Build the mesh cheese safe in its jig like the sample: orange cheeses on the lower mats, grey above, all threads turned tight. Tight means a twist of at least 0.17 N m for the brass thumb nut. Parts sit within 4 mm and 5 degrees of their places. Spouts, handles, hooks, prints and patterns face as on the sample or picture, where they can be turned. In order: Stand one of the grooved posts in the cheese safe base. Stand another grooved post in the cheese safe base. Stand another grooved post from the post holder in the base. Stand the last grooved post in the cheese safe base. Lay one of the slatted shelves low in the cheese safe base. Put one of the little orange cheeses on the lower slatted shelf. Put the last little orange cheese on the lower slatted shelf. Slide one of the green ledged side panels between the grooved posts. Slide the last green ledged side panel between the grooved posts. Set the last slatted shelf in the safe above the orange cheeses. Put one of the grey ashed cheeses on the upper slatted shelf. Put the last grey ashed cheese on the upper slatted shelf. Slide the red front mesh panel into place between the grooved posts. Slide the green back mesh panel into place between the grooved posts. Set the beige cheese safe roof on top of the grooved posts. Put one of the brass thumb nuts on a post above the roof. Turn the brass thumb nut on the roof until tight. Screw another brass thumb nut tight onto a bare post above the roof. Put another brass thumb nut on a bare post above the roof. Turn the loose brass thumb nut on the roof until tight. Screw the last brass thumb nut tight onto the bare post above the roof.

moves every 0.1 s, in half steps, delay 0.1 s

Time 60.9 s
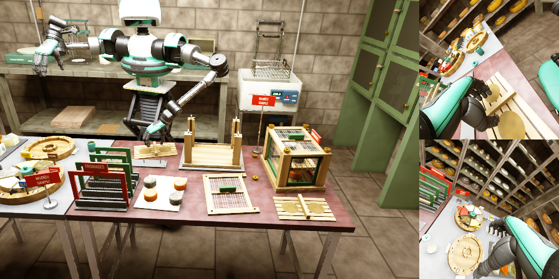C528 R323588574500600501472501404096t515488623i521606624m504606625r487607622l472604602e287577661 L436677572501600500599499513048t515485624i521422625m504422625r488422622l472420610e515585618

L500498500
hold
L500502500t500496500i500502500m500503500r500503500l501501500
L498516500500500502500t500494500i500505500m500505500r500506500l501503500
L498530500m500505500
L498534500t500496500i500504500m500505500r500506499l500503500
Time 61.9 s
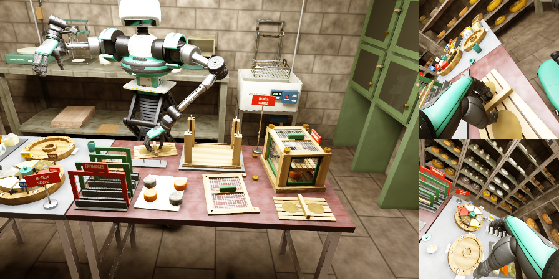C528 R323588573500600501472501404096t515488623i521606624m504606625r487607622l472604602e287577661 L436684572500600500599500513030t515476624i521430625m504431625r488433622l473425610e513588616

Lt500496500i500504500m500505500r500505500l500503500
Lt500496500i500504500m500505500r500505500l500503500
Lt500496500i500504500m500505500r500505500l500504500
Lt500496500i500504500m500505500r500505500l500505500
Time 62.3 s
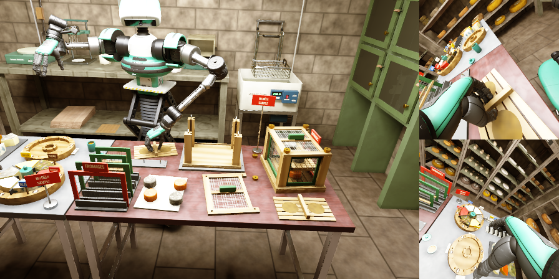C528 R323588573500600501472501404096t515488623i521606624m504606625r487607622l472604602e287577661 L436684572500600500599500513019t515471624i521436625m504439625r488439622l473429610e513588616

Lt500496500i500504500m500505500r500505500l500505500
Lt500496500i500504500m500505500r500505500l500506500
Lt500496500i500504500m500501500r500505500l500506500
Lt500501500i500504500r500505500l500506500
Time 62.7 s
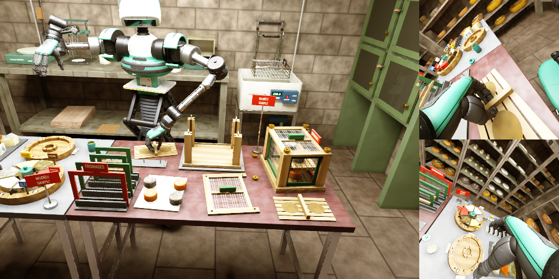C528 R323588574500600501472501404096t515488623i521606624m504606625r487607622l472604602e287577661 L436684572500600500599500513012t515468625i521440625m504443626r487445622l473436610e513588616

Lr500501500l500506500
Lt500493498i500502499m500503499r500502499l500507500
Lt501486496i500503498m500504498
Lt501482495i500505498m500505498
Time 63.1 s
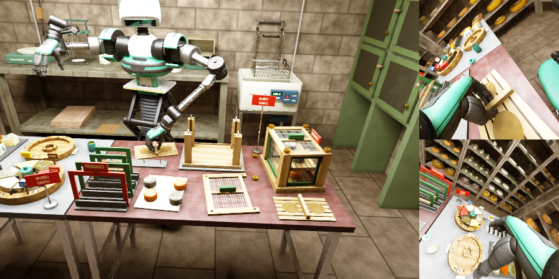C528 R323588573500600501472501404096t515488623i521606624m504606625r487607622l472604602e287577661 L436684572500600500599500513011t515468624i521442625m504444625r487447622l472444610e513588616

L500498500t501484495i500506498r501502499
L500492500
L502482500
L506462499i499508497
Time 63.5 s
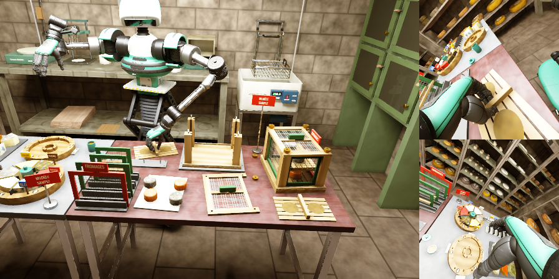C528 R323588573500600501472501404096t515488623i521606624m504606625r487607622l472604602e287577661 L436683572500600500599500513009t516466624i521441625m504444625r488446622l472445610e513588617

L510444498t500487496
L516422497500502500500
L520406496
L522392496500502500500
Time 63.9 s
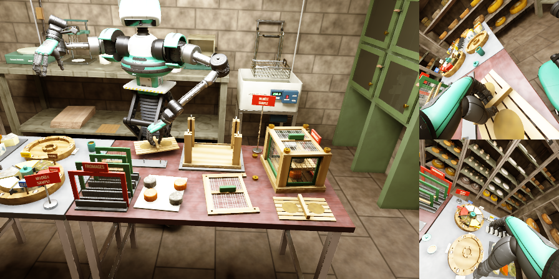C528 R323588573500600501472501404096t515488623i521606624m504606625r487607622l472604602e287577661 L438671572500600500599500512009t516466624i520441625m504444625r488447622l472445610e518584622

L524390498
L528388497502504500500
L529390494
L535394493502506500500
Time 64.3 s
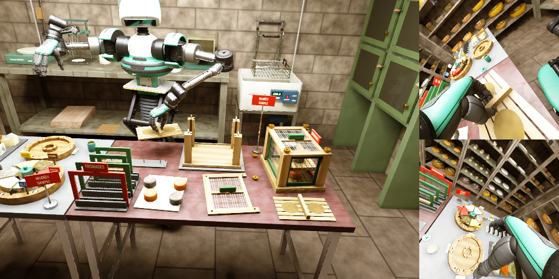C528 R323588574500600501472501404096t515488623i521606624m504606625r487607622l472604602e287577661 L444646571500600500599500510009t516466624i520441625m504444625r488447622l472445610e523580630

L545402491
L561416489500506500500
L577434486500508500500t499486496
L591460485502510500500
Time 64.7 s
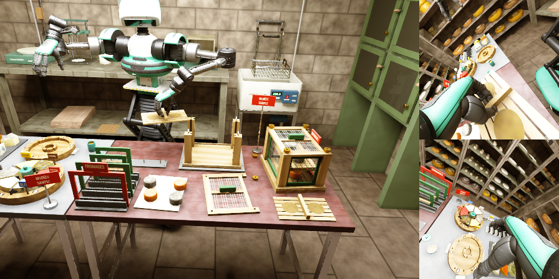C528 R323588573500600501472501404096t515488623i521606624m504606625r487607622l472604602e287577661 L454630570500600500600500507009t516466624i520441625m504444625r488447622l472445610e526578636

L603478483502512500500
L608494482502512500500
L612502479502512498500
L612508479502512498500
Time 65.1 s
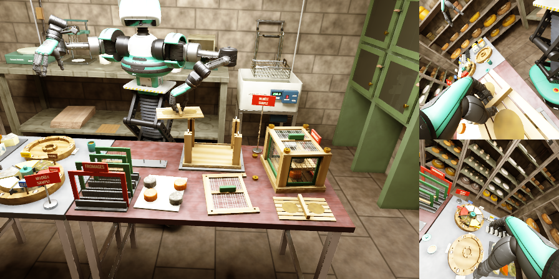C528 R323588573500600501472501404096t515488623i521606624m504606625r487607622l472604602e287577661 L477626566499600500600501498009t516466625i520441625m504444625r488447622l472445610e528578640

L610512481500512500500
L606520482500512500500
L601528483500512498500
L587534486502510498500
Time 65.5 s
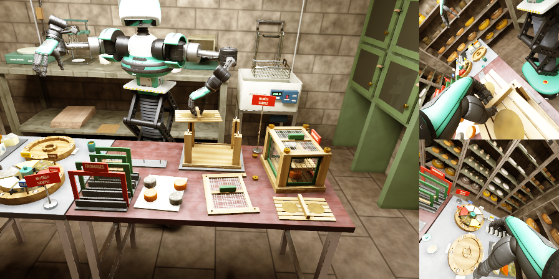C528 R323588574500600500472501404096t515488623i521606624m504606625r487607622l472604602e287577661 L496629563499600500600501490009t516466625i520441625m504444625r488447622l472446610e527578638

L571534487502508498500
L547526491
L528516495500502498500
L512508500t498486495i500507498m500505498
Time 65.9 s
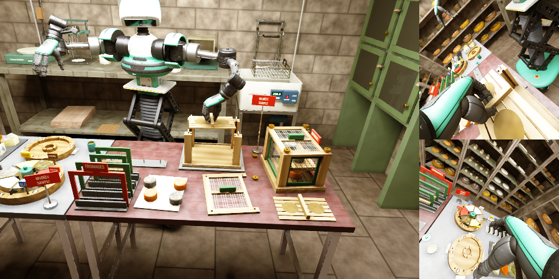C528 R323588573500600501472501404096t515488623i521606624m504606625r487607622l472604602e287577661 L510636561499600501599501486009t516466625i520441625m504444625r488447622l472445610e526579634

hold
hold
hold
hold
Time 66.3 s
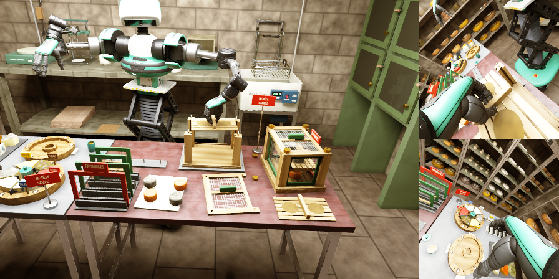C528 R323588573500600501472501404096t515488623i521606624m504606625r487607622l472604602e287577661 L510636561500600501599500486009t516466624i520441625m503444625r488447622l472445610e525579634

hold
hold
L500500500
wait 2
L498498500
hold
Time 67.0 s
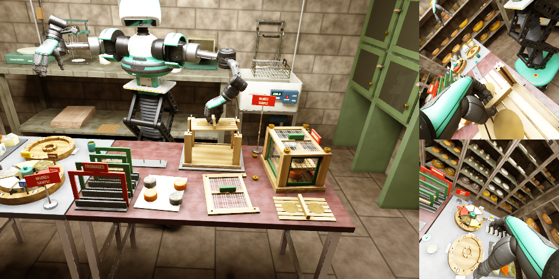C528 R323588573500600501472501404096t515488623i521606624m504606625r487607622l472604602e287577661 L510636561500600501599500486009t516466624i520441625m503444625r488447622l472445610e525579634

L500498500500504500500
L500500500500508500500
L500500498500510500500
L498502498500512500500
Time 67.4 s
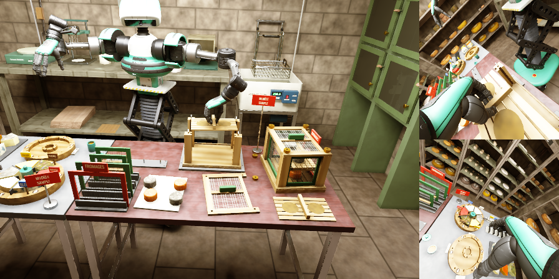C528 R323588573500600501472501404096t515488623i521606624m504606625r487607622l472604602e287577661 L510636561500600501598500482009t516466624i520441625m503444625r488447622l472445610e525579633

L498500500500510500500
hold
L500498500
Li500508497r500501500
hold
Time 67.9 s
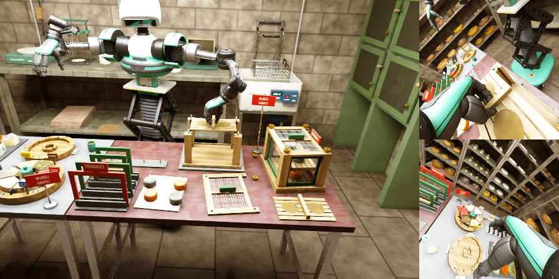C528 R323588573500600501472501404096t515488623i521606624m504606625r487607622l472604602e287577661 L510637560500600501597500477009t515466624i520441625m503444625r488447622l472445610e524579631

hold
L500504502
L500508502
L500516502
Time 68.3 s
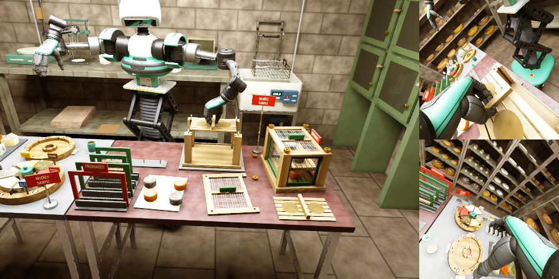C528 R323588573500600501472501404096t515488623i521606624m504606625r487607622l472604602e287577661 L510637561500600501597500477009t515466624i521441625m503444625r488446622l472445610e524579632

L500520500
L500516500
hold
Lt498486496i500506499m501505498r500502499
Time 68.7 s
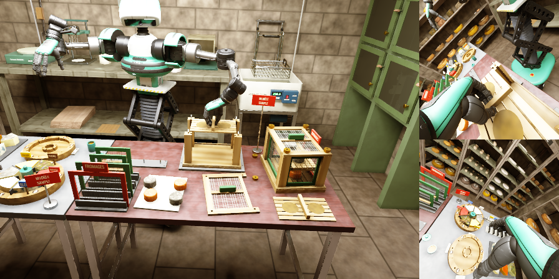C528 R322588574500600500472500404096t515488623i521606624m504606625r487607622l472604602e287577661 L510639561500600500597500477008t515467624i521442625m503444625r488447622l472445610e524580631

hold
hold
L502496502
L502484502
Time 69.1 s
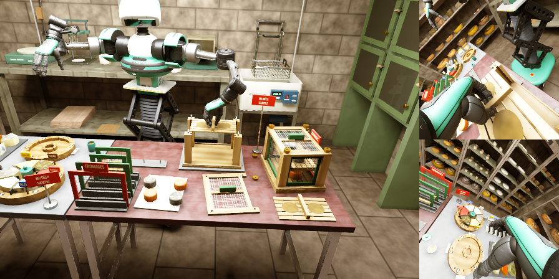C528 R323588574500600500472501404096t515488623i521606624m504606625r487607622l472604602e287577661 L510639561500600500597500477009t515467624i521442625m504444625r488447622l472445610e524580631

L500484500
hold
hold
hold
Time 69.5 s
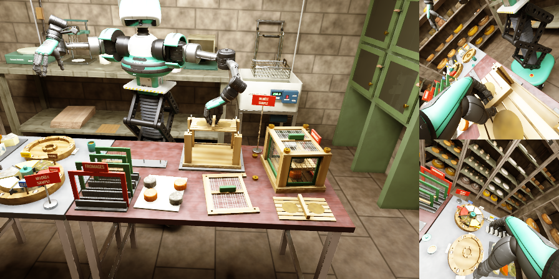C528 R323588573500600501472501404096t515488623i521606624m504606625r487607622l472604602e287577661 L510637561500600501597500477009t515467625i521441626m504444625r487447622l472445610e524579632

L500498500
L500498500500498500500
L500500500500496500500
hold
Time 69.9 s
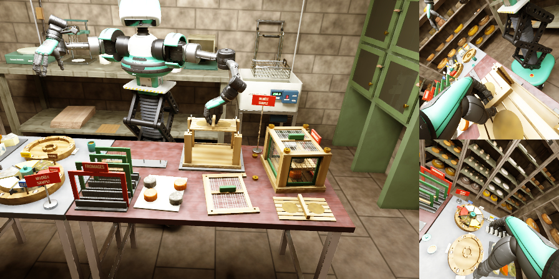C528 R323588573500600501472501404096t515488623i521606624m504606625r487607622l472604602e287577661 L510637561500600501598500479009t515467625i521441626m504444625r487447622l472445610e524579632

L500502500500496500500
hold
hold
hold
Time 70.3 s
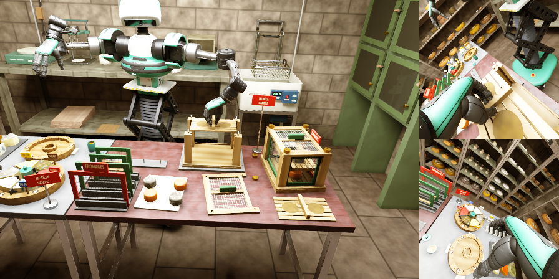C528 R323588573500600501472501404096t515488623i521606624m504606625r487607622l472604602e287577661 L510637560500600501598500480009t515467625i521441626m504444625r487447622l472445610e525579632

L498502502
L498506502t499486495i500507497m500504498
L498512502
L500516500
L500512500
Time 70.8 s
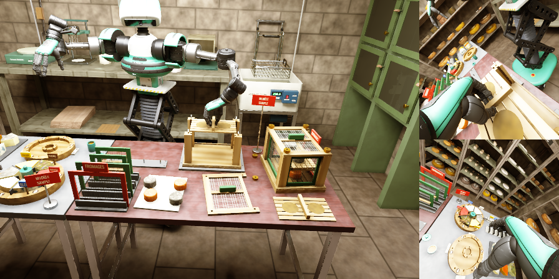C528 R323588574500600501472501404096t515488623i521606624m504606625r487607622l472604602e287577661 L510640561500600501598500480009t515467624i521441625m504444625r487446622l472445610e524580632

hold
hold
hold
L500530502
L500562500498498500500
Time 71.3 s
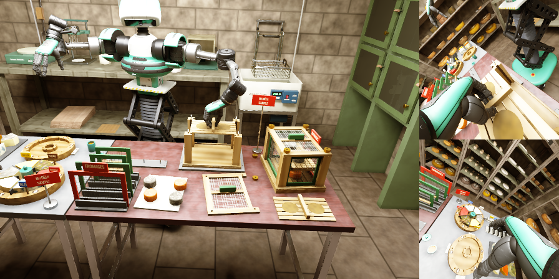C528 R323588573500600501472501404096t515488623i521606624m504606625r487607622l472604602e287577661 L510641561500600501598500480009t515467624i521441625m504444625r487446622l472445610e524580632

L500584500
L500586500
L500588502t500486496m501505498
L500590502
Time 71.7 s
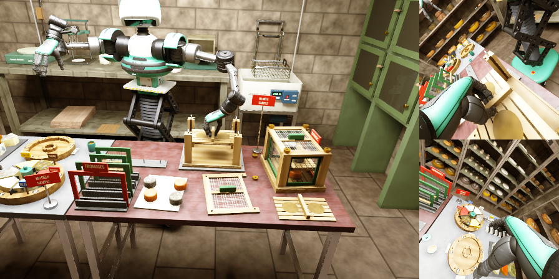C528 R323588573500600501472501404096t515488623i521606624m504606625r487607622l472604602e287577661 L510658561499600500598501481009t515467624i521441625m504444625r487446622l472445610e522584628

L500588500498500500500
L500584500e476524472
L500562500
L500536500
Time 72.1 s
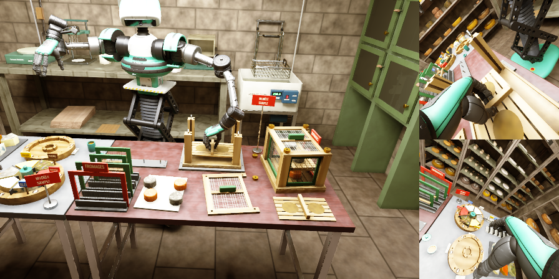C528 R323588573500600501472501404096t515488623i521606624m504606625r487607622l472604602e287577661 L510677560499600500598501481009t515467624i521441625m505444625r487446622l472445610e518589622

L500516502
hold
hold
hold
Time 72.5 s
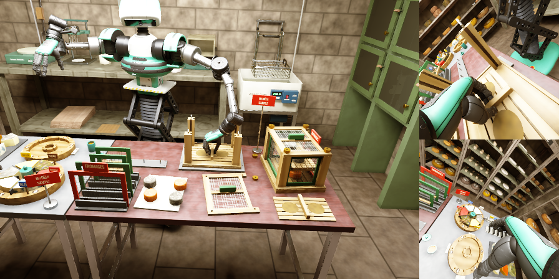C528 R323588574500600500472501404096t515488623i521606624m504606625r487607622l472604602e287577661 L510679561499600499598501481009t515467624i521441625m505444625r487447622l472445610e517590622

hold
Lt500493498i500503499m500502499r500501500
Lt500501500i500501500m500501500r500501500
Li500499500m500499500r500499500l500499500
Lt500501500i500498500m500498500r500498500l500498500
Lt500501500i500497500m500497500r500497500l500497500
Lt500502500i500497500m500497500r500496500l500496500
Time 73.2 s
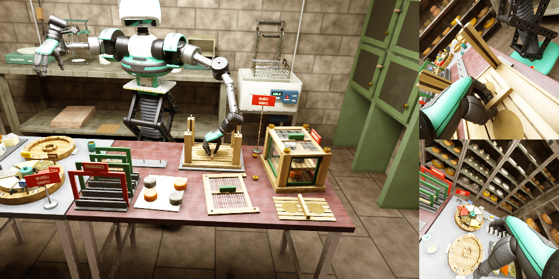C528 R323588573500600501472501404096t515488623i521606624m504606625r487607622l472604602e287577661 L510679561499600499598500481013t516469625i521439625m505442625r487445622l472444610e517590622

Lt500508500i500492500m500490500r500492499l500492500
Li500492500m500489500r500487500l500489500
Lr500488500
Ll500492500
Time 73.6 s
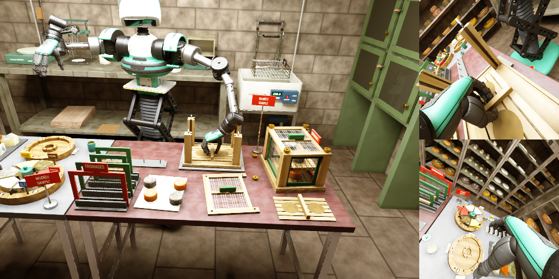C528 R323588574500600501472501404096t515488623i521606624m504606625r487607622l472604602e287577661 L510679561499600499598501481030t516476625i521431625m505431625r487432622l472433610e517590622

Ll500494499
hold
Ll500498500
L500498500m499500500
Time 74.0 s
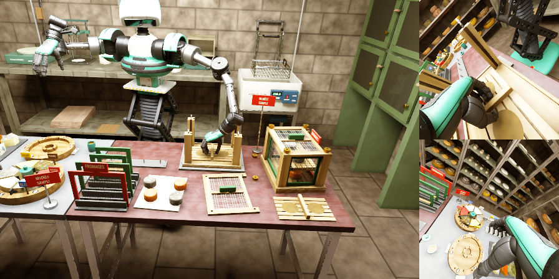C528 R323588573500600501472501404096t515488623i521606624m504606625r487607622l472604602e287577661 L510679561499600499598501481032t515477625i521430625m505430625r487429622l472427609e517590622

L500494500500498500500
L500486498t500499500
L498470490500496500500
L494450479500494500500
L492432467500488500500
